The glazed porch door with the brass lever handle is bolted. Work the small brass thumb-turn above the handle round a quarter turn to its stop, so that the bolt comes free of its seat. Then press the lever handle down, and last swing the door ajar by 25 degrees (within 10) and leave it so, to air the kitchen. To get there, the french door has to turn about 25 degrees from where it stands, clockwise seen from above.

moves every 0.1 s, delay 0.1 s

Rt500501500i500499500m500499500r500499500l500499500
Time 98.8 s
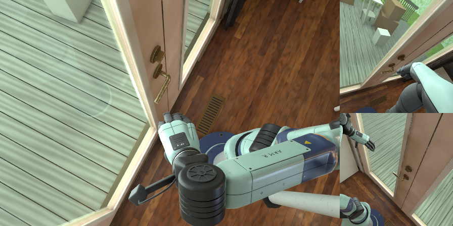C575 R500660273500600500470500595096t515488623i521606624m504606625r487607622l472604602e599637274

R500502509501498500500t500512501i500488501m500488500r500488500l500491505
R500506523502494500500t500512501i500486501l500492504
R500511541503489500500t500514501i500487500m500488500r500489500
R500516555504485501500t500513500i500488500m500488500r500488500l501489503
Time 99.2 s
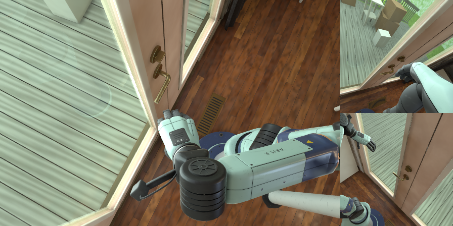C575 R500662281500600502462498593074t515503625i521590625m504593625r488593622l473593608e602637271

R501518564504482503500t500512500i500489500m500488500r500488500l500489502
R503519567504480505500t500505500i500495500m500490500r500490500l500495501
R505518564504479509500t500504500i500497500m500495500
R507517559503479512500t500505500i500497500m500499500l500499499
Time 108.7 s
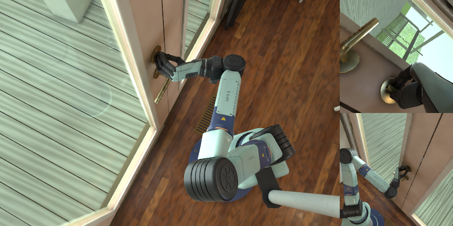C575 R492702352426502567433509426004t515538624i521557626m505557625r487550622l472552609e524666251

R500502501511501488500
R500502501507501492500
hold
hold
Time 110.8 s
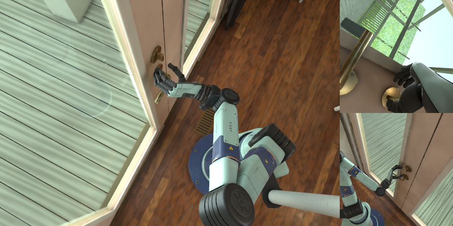C575 R493711341449492585420469449042t515518624i521575625m504575625r487575621l473577609e533668234

R497514484490509521500
R497515483490508521500
R498515483490508522500
R498516482490507522500
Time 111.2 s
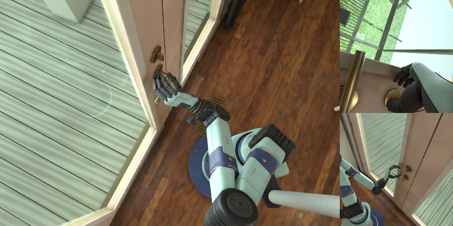C575 R493715337457491590425447460042t515518624i521575625m504575625r487575621l473577609e535669231

R498516482490506522500
R498517481490505522500
R499518481490504522500
R499520479490503522500
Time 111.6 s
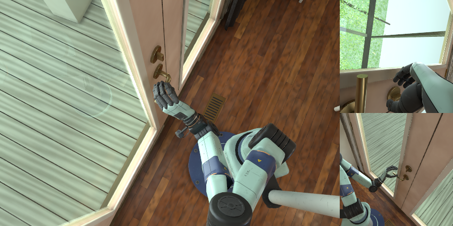C575 R492721331465492593439426471042t515518624i521575625m504575625r487575621l473577609e533673228

R500521479489502522500
R500523478489500522500
R501525478488498521500e493517490
R501528481487496520500e492519491
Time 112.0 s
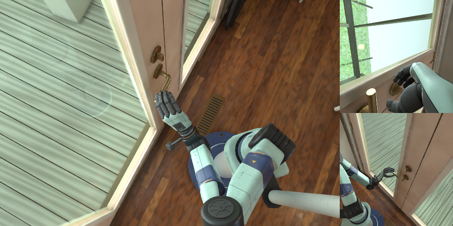C575 R492728323467495594460410482042t515518624i521575625m504575625r487575621l473577609e531678226

R499529491486494519500
R495528505485492516500
R490521520487491512500
R486513530489492508500
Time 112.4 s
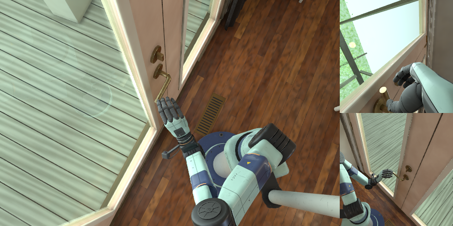C575 R491738323459503591480402494042t515518624i521575625m504575625r487575621l473577609e525684226

R485507532493494505500
R486505529496496503500
R490505522498498501500
R492505516
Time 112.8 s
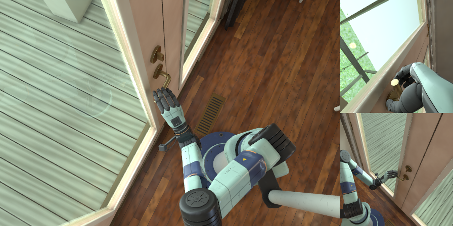C575 R486740333454507589485401500042t515518624i521575625m504575625r487575621l473577609e518688232

R496504509
hold
hold
hold
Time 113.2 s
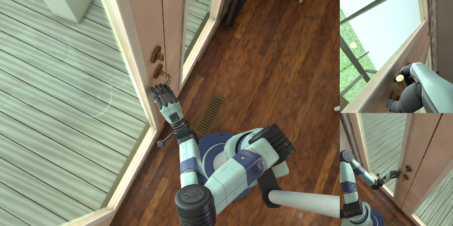C575 R485741335454507588484401500042t515519624i521575625m504575625r487576621l473578609e516689234

Rt501506500i500493500m500492500r500508500l500507500
Rt501510500i500490500m500489500r500509500l500506500
Ri500490500m500490500l500506500
Ri500494500r500503500l500504500
hold
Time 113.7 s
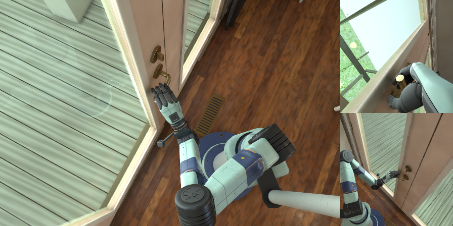C575 R485741335454507588484401500022t516528624i521565625m504564625r487584621l473586610e516689234

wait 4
R500502500
R500504500
R501507501502500499500
R501509501504500498500
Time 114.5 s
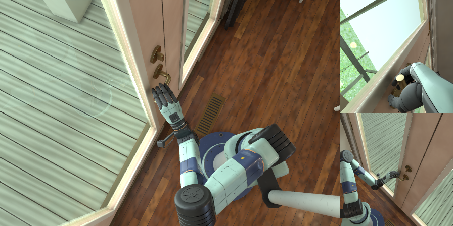C575 R485742335454507588484401500021t516528624i521564625m504563625r487584622l473587610e515690234

R501512502509500496500
R502514503513500493500
R502516505517500491500i500499500
R503517506519500490500i499498500e481559499
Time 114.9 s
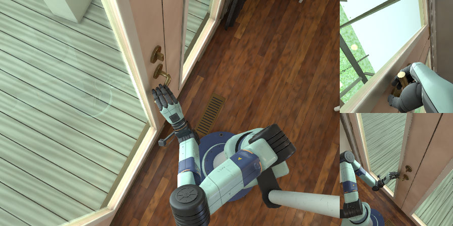C575 R486746336454499589478403487021t516528624i521564625m504563625r487584622l473587610e510701233

R504517508521500490500i499497500e482564501
R505517509521500489500i499496499e487571498
R505516510521500489500i500495499e493576497
R506516511520500490500i501494498e500580495
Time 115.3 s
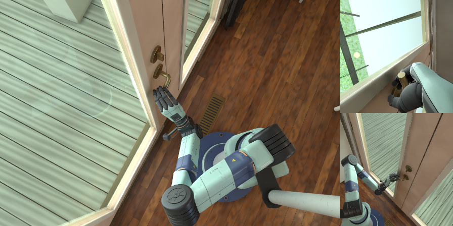C575 R487750338453486587468411468020t516528624i520563625m504563625r487584622l473587610e506723232

R505513511519500491500i501495499e504577496
R505512510516500492500i501496499e504564502
R504508508513500494500i501498500
R503507507510500495500i500499500
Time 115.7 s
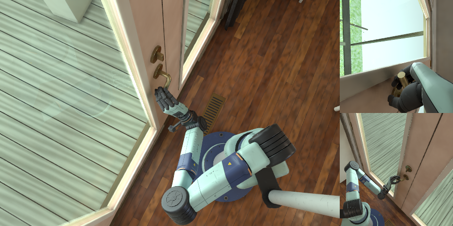C575 R488753341451473583460423451020t516528624i522562625m504563625r487584622l473587610e507744232

Ri499501501
R501503503i498501501
hold
Ri499496499
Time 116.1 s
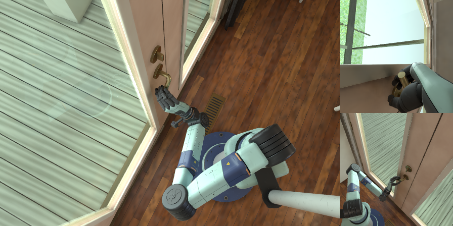C575 R489754342450470581457427446022t516528624i520567627m504563625r487584622l473587610e507748233

Ri500492498
Ri501490497
R502502501i501489496
R503503502i501490497
R505503501i501494499
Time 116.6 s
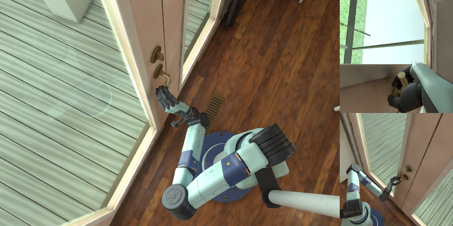C575 R489755342450470581457427447018t516528624i521559623m504563625r487584622l473587610e507748234

R508503499501501500500i501499501
R511501495500501500500i500502502
R515500490498502502500i498504502
R517498485494503503500i496504501
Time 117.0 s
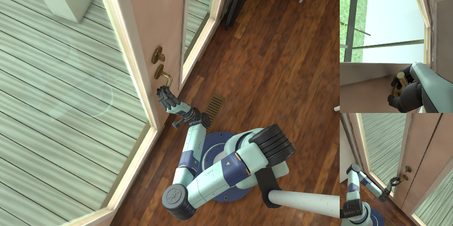C575 R492755341451470582456427448021t516528624i522565626m504563625r487584622l473587610e507747233

R518495480490504506500i495501500
R518492477486504507500i497495499
R519490475484505508500i499491498
R521488474483505509500
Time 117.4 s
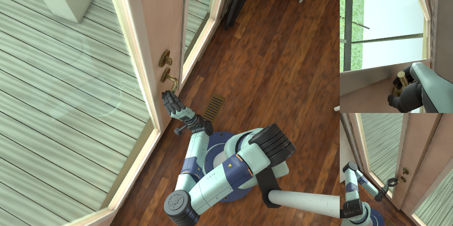C575 R497754335457477587459419458023t516528624i518569627m504564625r487584622l473587610e510733225

R523487472482506509500
R526487471482507508500e531429477
R529487469482507507500
R531488468483508506500i500495499
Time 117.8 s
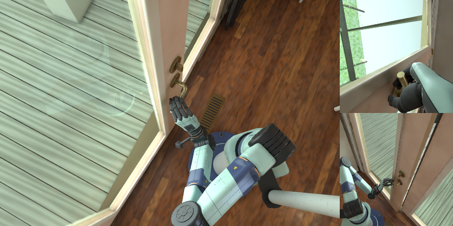C575 R504750326465492593465409479021t516528624i518565626m504564625r487584622l473587610e520710218

R532488467484508506500i499495499
R533490468486508504500i499494498
R532491468488508503500
R531493470490507502500
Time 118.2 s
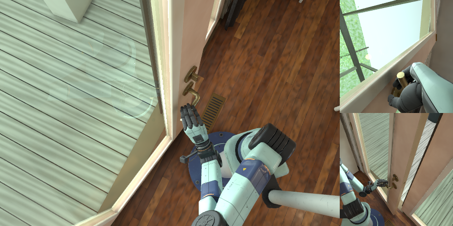C575 R515747315473507596469405498020t516528624i517562625m504563625r487584622l473587610e533687216

R529494471491507501500i500496499
R526495474493506501500
R523496476494506501500
R519497480495505501500e526476505
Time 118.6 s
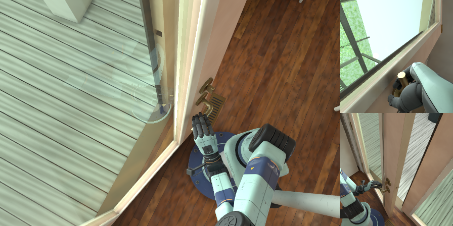C575 R525745305481517597471405511018t516528624i517559624m504564625r487584622l473587610e545674218

R515497484495504501500i500499500
R512497487496503502500
R508496490496502503500
R506497493497502503500
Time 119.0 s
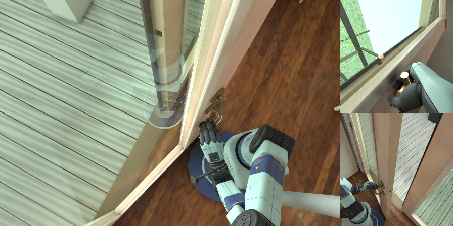C575 R530744300484521596474405517017t516528624i517558623m504564625r487584622l473587610e551668220

hold
hold
hold
R499499499t499494500i504514502m500508500r500487500l500487500
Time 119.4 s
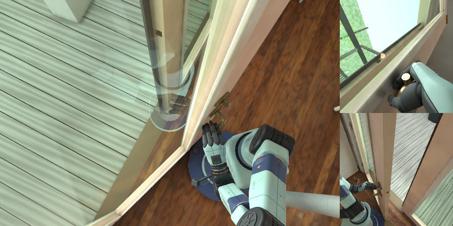C575 R531744299485523596475405519017t516528624i517556623m504564625r487584622l473587610e552666221

R499498498t499485500i505527502m500517500r500496500l500496500
R499496496t499486500i506531501r500499500l500500499
R499494494i506530500
R500491488i504519499
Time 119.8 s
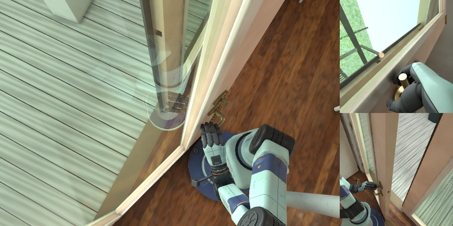C575 R531743298485523596475405519051t515515624i522583625m504579625r487580622l473582609e553665222

R502489479499500499500i499498500
R503488467498500498500i497489501
R504489457497501497500i497488501
R502493451496501496500e524482513
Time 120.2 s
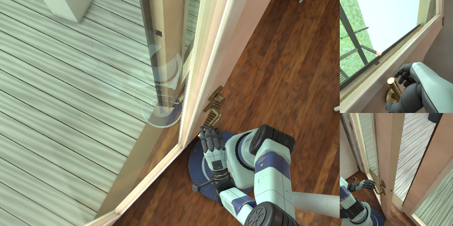C575 R531739291485524596474405520054t515513624i522584625m504580625r487580622l472583609e560658226

R500497448494502494500e520486510
R498501448493502493500
R496503448492503493500
R495505452493503493500
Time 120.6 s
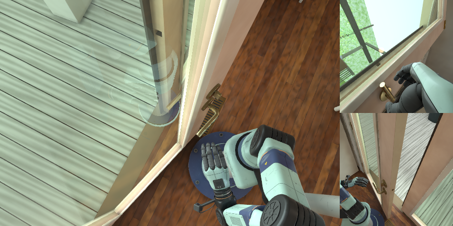C575 R531739272489533594468410528052t515513624i521580625m504580625r487580622l472583609e566654230

R495505458494502494500
R496504473496501496500
R498502486
hold
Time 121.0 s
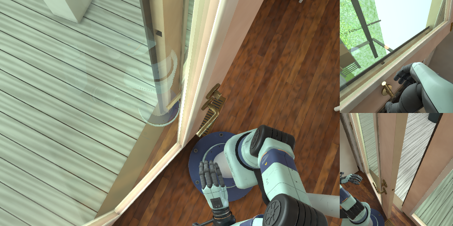C575 R530740261493538592464413533052t515513624i521580625m504580625r487580622l472583609e565654229

hold
hold
hold
hold
hold
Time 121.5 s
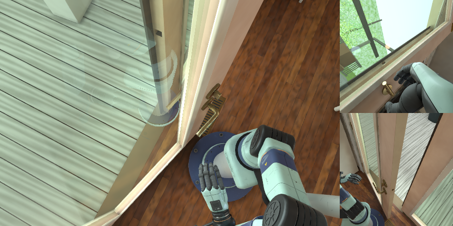C575 R530740260493539592464413534052t515513624i521580625m504580625r487580622l472583609e565654229

hold
hold
hold
hold
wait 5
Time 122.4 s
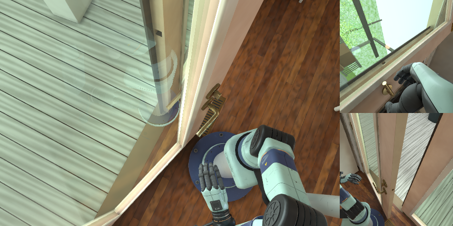C575 R530740260493539592464413534052t515513624i521580625m504580625r487580622l472583609e565654229

done
